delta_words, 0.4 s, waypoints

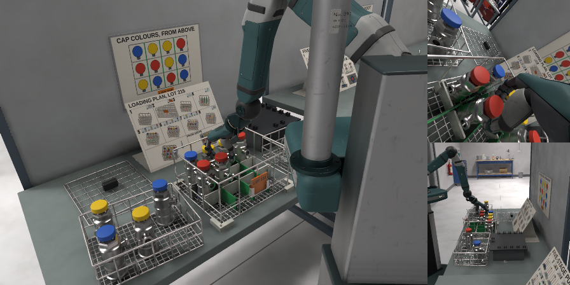R -6 544 930, 8 99 14, -85 -1 53, 59, tips 15 9 124, 24 84 126, 6 84 125. Base. Camera 1443, -3 46 89, 100 6 0

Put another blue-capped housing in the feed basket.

R left 2 up 47 near 3 ccw 1 close 1t500500500i500501500m500501500 B500500500
